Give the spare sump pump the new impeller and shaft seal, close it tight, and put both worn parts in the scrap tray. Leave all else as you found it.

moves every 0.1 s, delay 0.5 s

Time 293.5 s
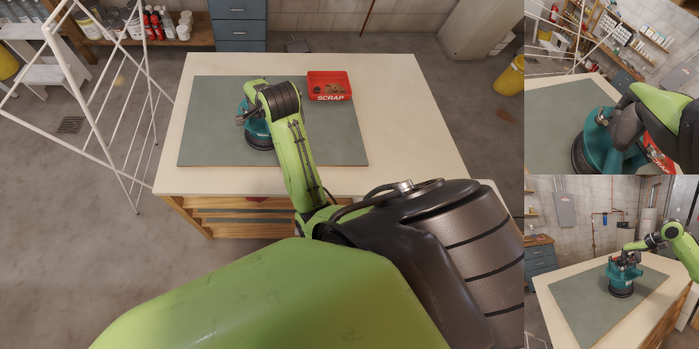C563 R493622365493597521469477592000t521544581i517548624m506543574r490540566e533627283 E476563

R508499557496508499500
R508501553497507499500
R507504543498505499500
R505504528499503500500
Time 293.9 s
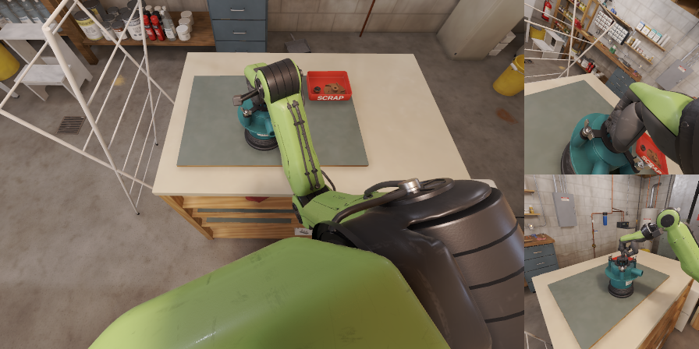C563 R494614371494598521474479594000t521544581i518545624m506543574r490540566e531623293 E476563

R503503512500502500500
hold
hold
R500500500
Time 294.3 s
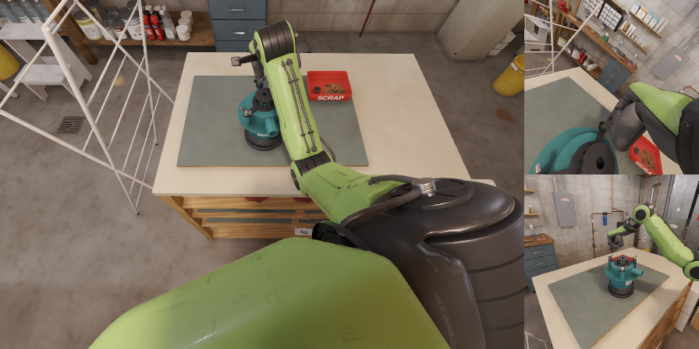C563 R497613393498599515484485598000t521544581i518547624m506543574r490540566e529612309 E476563

R500503501
R500509501500500500500
R500514500
R499515500
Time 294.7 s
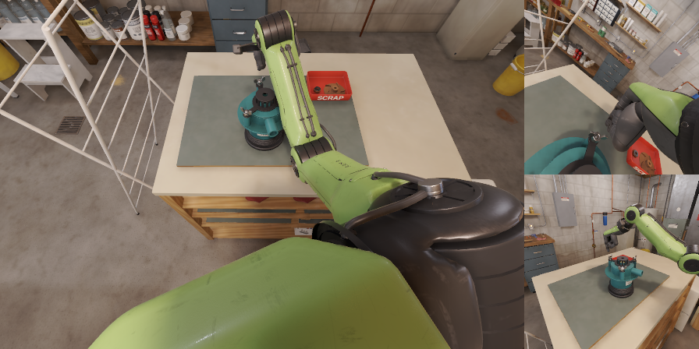C563 R498614400498599514487486598000t521544581i518547624m506543574r490540566e529608313 E476563

R500514500
R503511499
R507506497500502500500
R511501495500503500500
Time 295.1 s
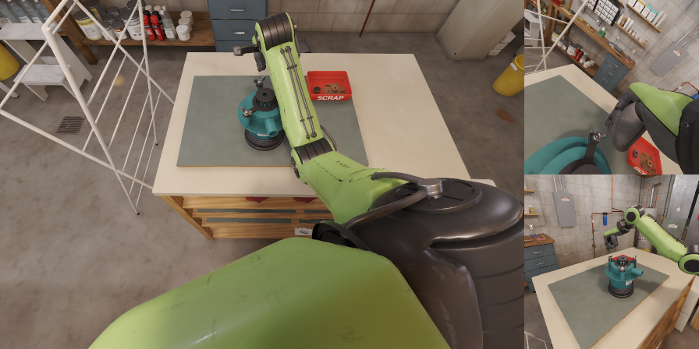C563 R498616400498599514487486598000t521544581i518547624m506543574r490540566e530609313 E476563

R511500491500503500500
R508500486
R503500483
R497500483500498500500i500497499
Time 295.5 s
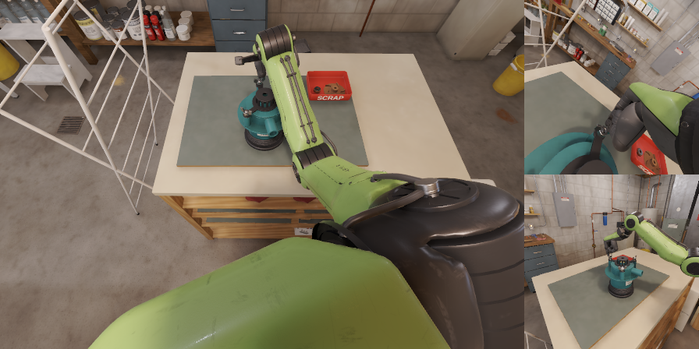C563 R499621400498599514487486598000t521544581i518547624m506543574r490540566e531611311 E476563

R490500486500496500500
R484500491500495500500
R481500499500494500500i501495498
R480500506500495500500i501495498
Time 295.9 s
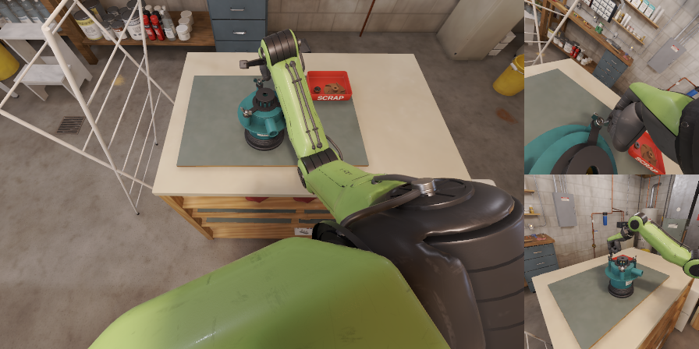C563 R503622397499599514490486599000t521544581i517550625m506543574r490540566e534613308 E476563

R483500512500496500500i500496499
R489500517i500501501
R497500519500501500500i499503501
R505500516500503500500
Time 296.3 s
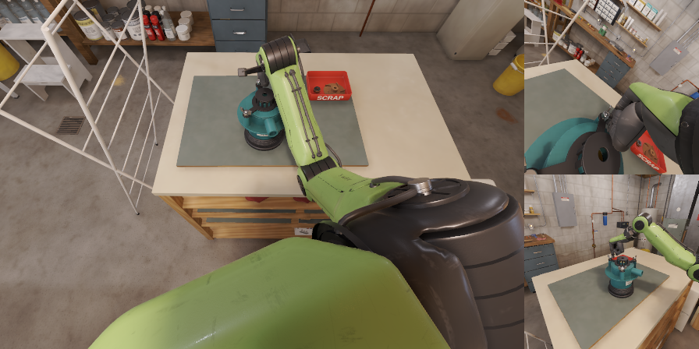C563 R500622392498599514486486598000t521544581i517550625m506543574r490540566e533616305 E476563

R512500512500504500500i499504501
R517500506500505500500i499505502
R519500500500505500500i499506502
R519500493500505500500i499503501
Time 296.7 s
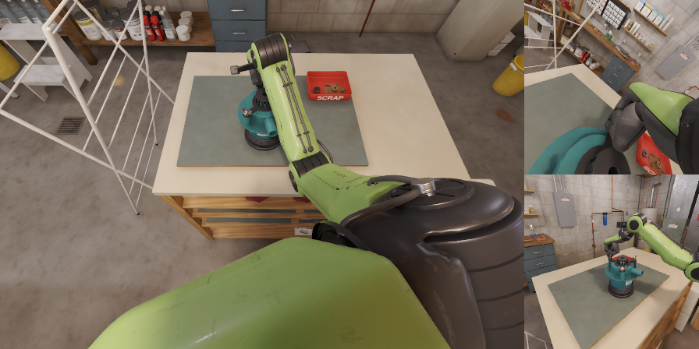C563 R494622396498599514481486597000t521544581i518542622m506543574r490540566e528613308 E476563

R515501487i499503501
R509501483
R500500482500499500500
R493500484500497500500i500498499
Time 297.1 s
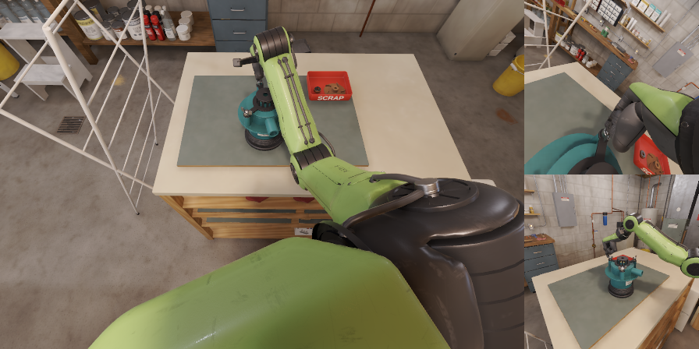C563 R498622400498599514486486598000t521543581i518544623m506543574r490540566e530611311 E476563

R487500488500495500500
R482500495500494500500i500498499
R480500502500495500500i500496499
R479500509500496500500i500497499
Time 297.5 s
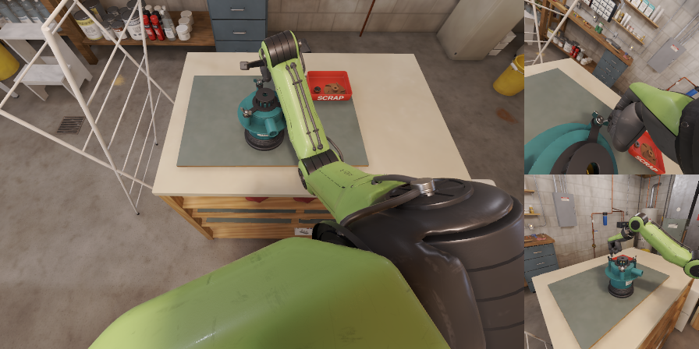C563 R503622396499599514491486599000t521544581i517551626m506543574r490540566e534614307 E476563

R483500515500497500500i500496499
R492500518
R503500517500501500500
R510500514500504500500i499504501
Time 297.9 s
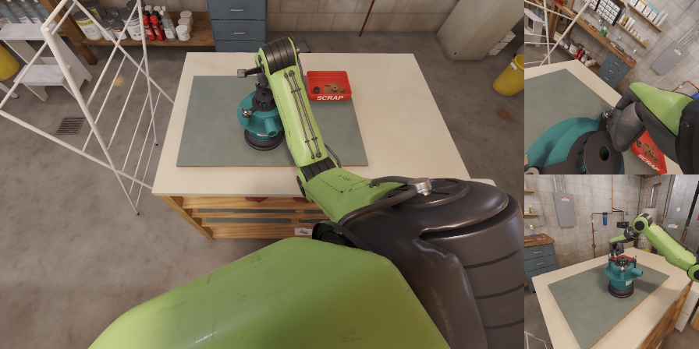C563 R499622392498599514485486598000t521544581i517550625m506543574r490540566e532616305 E476563

R515500509500505500500
R518500503500505500500
R518500497500505500500
R518501491500504500500i499504501
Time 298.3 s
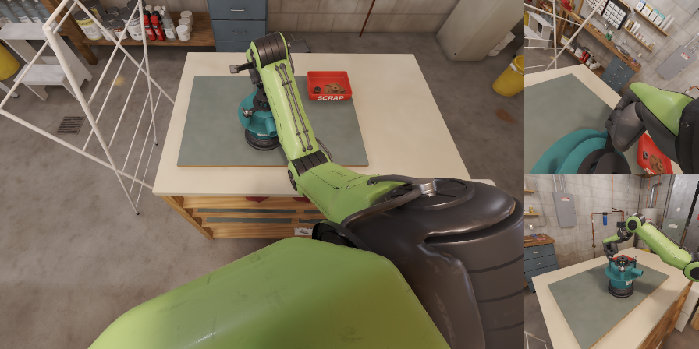C563 R494622397497599514481486597000t521544581i518543623m506543574r490540566e528613308 E476563

R513501485i499504501
R505501482
R497500482500498500500i499503501
R490500485500496500500i499503501
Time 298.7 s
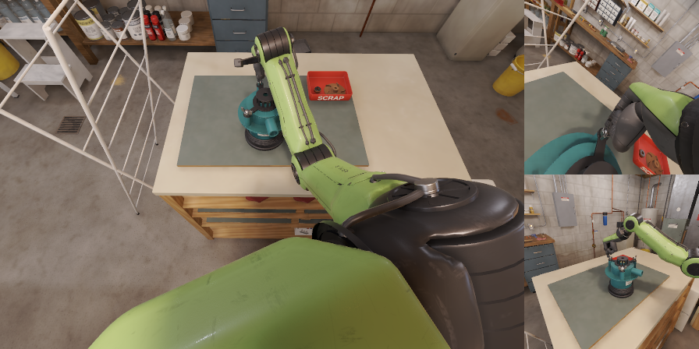C563 R499622400498599514487486598000t521543581i518545623m506543574r490540566e531611310 E476563

R485500491499495500500i499503501
R481500498499494500500i500499500
R480500506500495500500
R482500512500496500500
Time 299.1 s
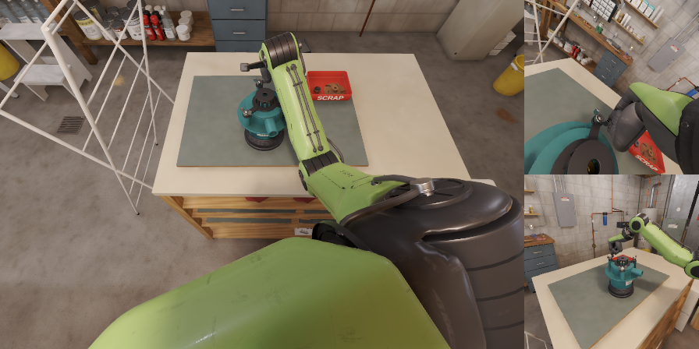C563 R503623395498599514490486599000t521544581i517548624m506543574r490540566e534614307 E476563

R487501517i500501500
R495500519500500500500
R505500516500502500500i499501501
R513500512501504500500
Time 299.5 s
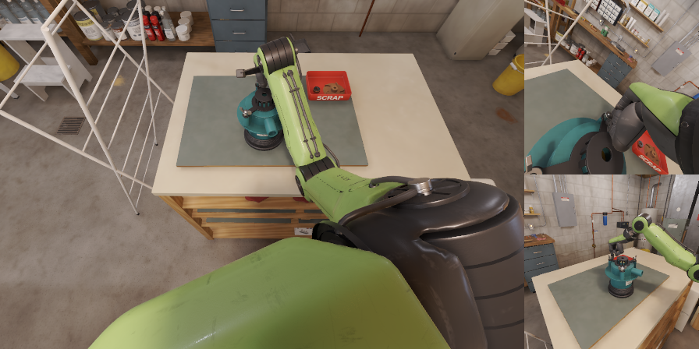C563 R498623392498599513484486598000t521544581i517550625m506543574r490540566e531615305 E476563

R517501506501505500500i499502501
R519500500500506500500i499505501
R518500494500505500500
R515500489500504500500i499503501
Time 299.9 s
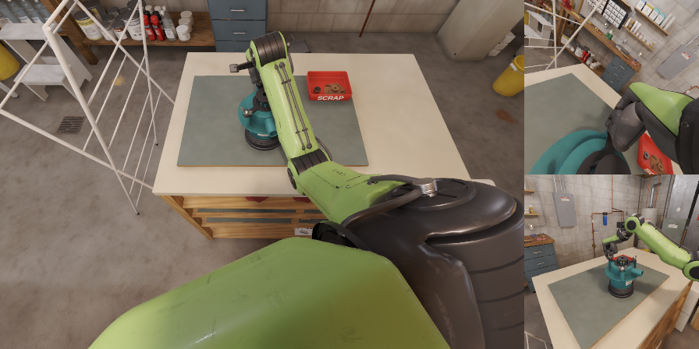C563 R494623397498599513481487597000t521544581i518545623m506543574r490540566e528612309 E476563

R509500484i498507502
R501500482500499500500i500499500
R494500483500497500500i501494498
R487500487500495500500i501492498
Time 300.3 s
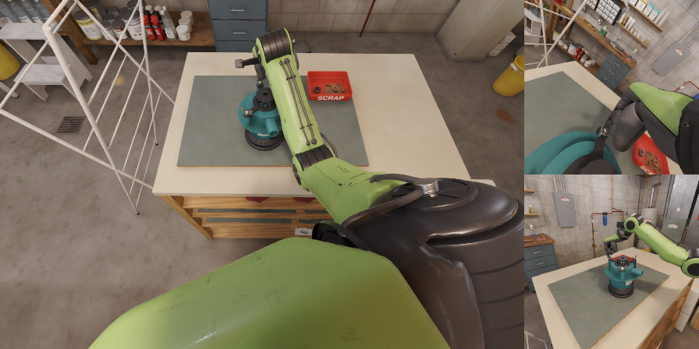C563 R499623400498599514487486598000t521544581i517547624m506543574r490540566e531611310 E476563

R482500494500495500500i501493498
R480500502499494500500i501492498
R480499509500495500500i500497499
R483499514500497500500
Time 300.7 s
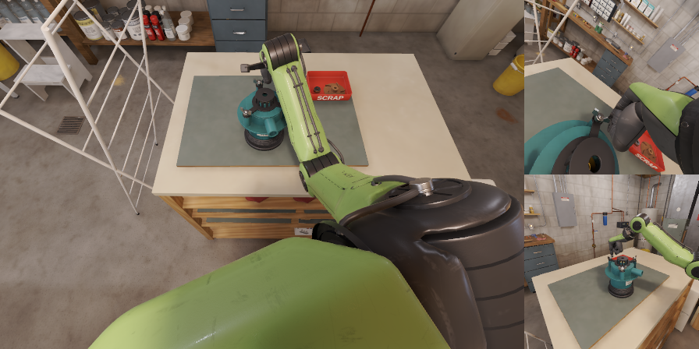C563 R503623395498599514490486599000t521544581i516556627m506543574r490540566e534615306 E476563

R491500517i500501500
R501500517500501500500
R509500515500503500500
R514500510500505500500i499506502
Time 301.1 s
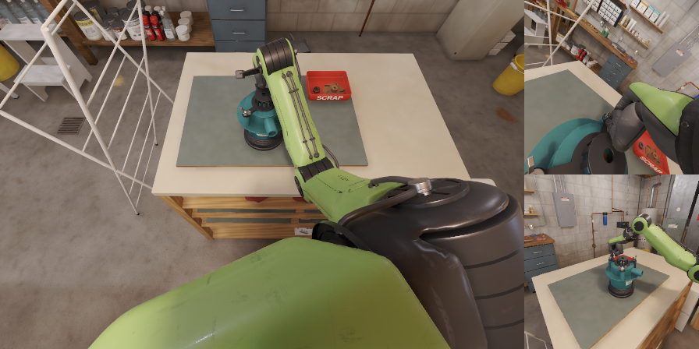C563 R497623392498599514484486598000t521544581i517547624m506543574r490540566e531615305 E476563

R517500504500505500500i499507502
R519500497501505500500
R518500491500504500500i499504501
R513501486500503500500i499504501
